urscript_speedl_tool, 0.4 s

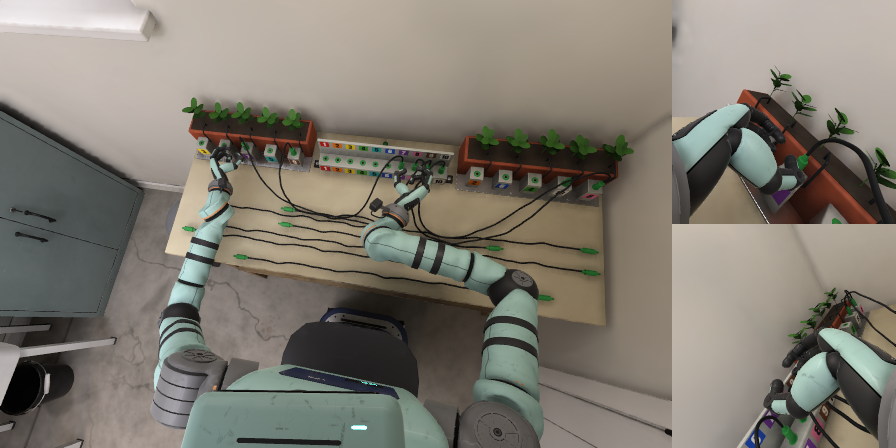R 103 757 355, -9 17 98, 99 -4 9, 11, tips 14 23 91, 14 56 92, 6 36 62. L -381 843 476, 57 22 79, 81 -1 -59, 10, tips 15 -23 90, 14 -55 91, 6 -36 62. Base. Camera 940, -10 96 28, 99 10 0

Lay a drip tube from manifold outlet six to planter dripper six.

speedl(in_tool([-0.018, 0.057, -0.047, 0.83, 0.08, -0.47]), a=5) # right
rq_move(221) # right
set_thumb([0.000, 0.000, 0.000]) # right
set_index([0.000, 0.000, 0.000]) # right
set_middle([0.000, 0.000, 0.000]) # right
speedl(in_tool([0.015, -0.018, -0.071, -0.30, -0.54, 0.35]), a=5) # left
rq_move(223) # left
set_thumb([0.000, 0.000, 0.000]) # left
set_index([0.000, 0.000, 0.000]) # left
set_middle([0.000, 0.000, 0.000]) # left
set_base([0.000, 0.000, 0.000])
